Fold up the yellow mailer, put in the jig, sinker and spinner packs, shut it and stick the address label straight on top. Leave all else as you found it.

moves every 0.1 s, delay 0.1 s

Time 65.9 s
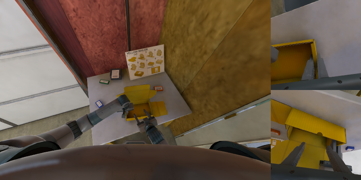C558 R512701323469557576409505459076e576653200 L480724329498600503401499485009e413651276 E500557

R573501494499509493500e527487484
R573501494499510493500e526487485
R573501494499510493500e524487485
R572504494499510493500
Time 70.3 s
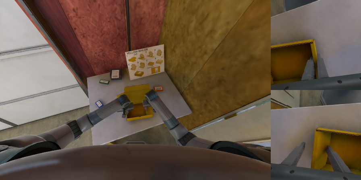C558 R536721340512599506402513485076e574658264 L480724329498600503401499484009e414651276 E500557

hold
hold
R502500500500499499460
R504501500500497498460
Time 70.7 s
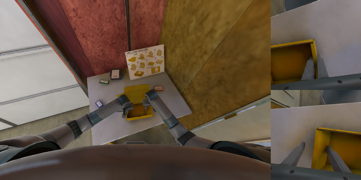C558 R536721340512599506402512485076e574658265 L480724329498600503401499484009e414651276 E500557

R504501501500497497460
R504501501501498495467
R505501501
hold
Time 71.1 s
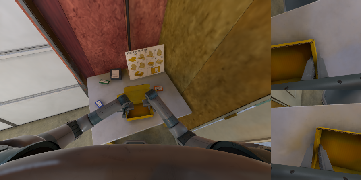C558 R536721340513599506403514483015e574658266 L480724329498600503401499484009e414651276 E500557

hold
hold
L497502498500501501540
L497502498500501501540
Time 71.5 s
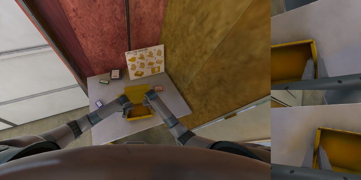C558 R536721341514599506403515483014e574658266 L480724329498600503401499484012e414651276 E500557

L499501499500501501540
L500499500500501501527
hold
hold
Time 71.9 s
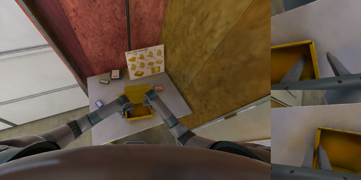C558 R537721341514599506403515483014e574658266 L480725328497600503401498485076e414651276 E500557

L501495500502500500500
L501486500506500501500
L501474501512499502500
L501462502518499503500
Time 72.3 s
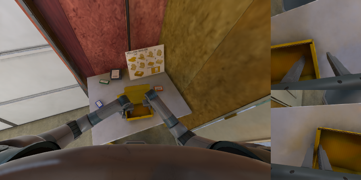C558 R537721340514599506403515483015e574658266 L480723329497600506401498485076e413651276 E500557

L501454503522499503500
L502450504523499503500
L509456503523501503500e496501493
L520468502523504502500e504503495
